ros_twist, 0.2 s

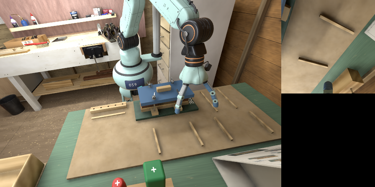R 547 201 157, 17 0 -99, 99 -2 17, 142, tips 0 -87 145, 71 41 146, -71 41 147. Base. Camera 918 -15 522, -79 4 -61, 14 98 -11

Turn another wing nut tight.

twist: {linear: {x: 0.003, y: -0.092, z: 0.000}, angular: {x: 0.00, y: 0.00, z: 0.00}}
gripper: {position: 0.142}
thumb: {thumb_x: 0.000, thumb_y: 0.013, thumb_z: 0.003}
index: {index_x: 0.000, index_y: 0.000, index_z: 0.000}
middle: {middle_x: 0.000, middle_y: 0.000, middle_z: 0.000}
cmd_vel: {linear: {x: 0.000, y: 0.001}, angular: {z: 0.00}}
